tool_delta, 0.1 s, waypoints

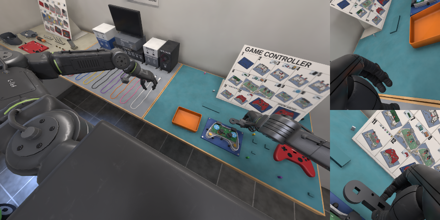R 370 480 217, 2 100 3, 46 -3 89, 8, tips 13 25 104, 13 53 105, 5 38 55, -8 35 49, -18 34 45. L -84 444 408, 0 100 0, -98 0 -19, 25, tips 12 -20 105, 20 -58 105, 5 -58 105, -8 -34 55, -18 -33 50. Base. Head 29 59. Camera 566, 0 85 52, 100 0 0

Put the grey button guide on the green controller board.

R544468504501500499492t501507498i501493498m500500500r500499501l500500500 L500500500500500501500t500501500i500499500m500500500r500500499l500500499 B500500501 E498500
